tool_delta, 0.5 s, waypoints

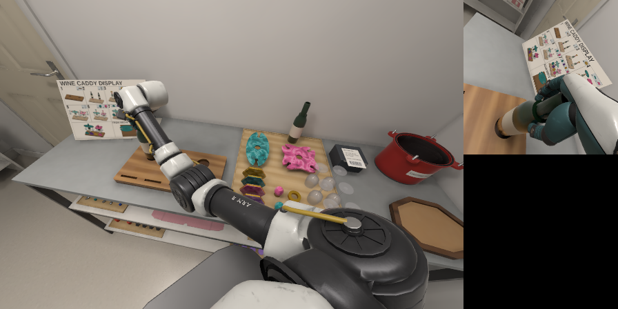R -352 421 515, -12 99 8, -86 -14 50, 39, tips 15 20 124, 24 73 125, 6 74 125, -10 42 56, -22 42 51. Base. Head -35 45. Camera 622, 2 74 67, 100 -3 0

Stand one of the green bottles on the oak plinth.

R501492507500500500485t502524494i498487497m500487496r500500500l501499501 B500500500 E502500
